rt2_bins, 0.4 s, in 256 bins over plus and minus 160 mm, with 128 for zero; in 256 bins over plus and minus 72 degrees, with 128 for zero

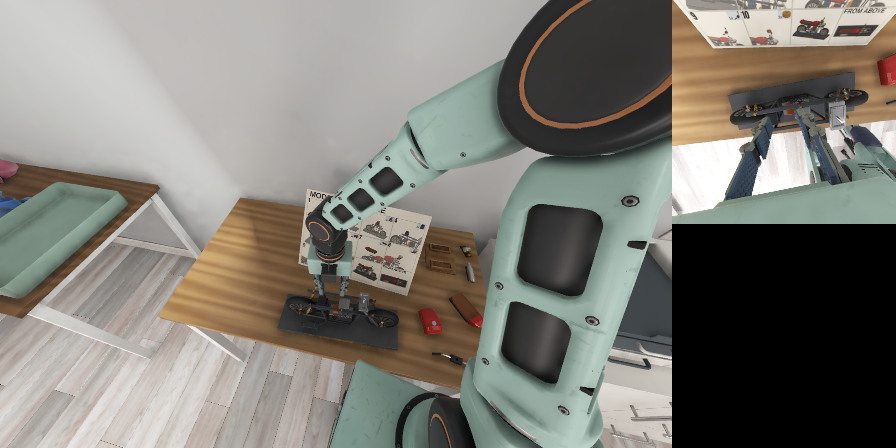R 255 287 200, 0 0 -100, 31 -95 0, 43. Base. Camera -9 165 803, 60 25 -76, 38 -92 0

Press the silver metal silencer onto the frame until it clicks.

0 180 64 131 128 128 157 71 128 128 128
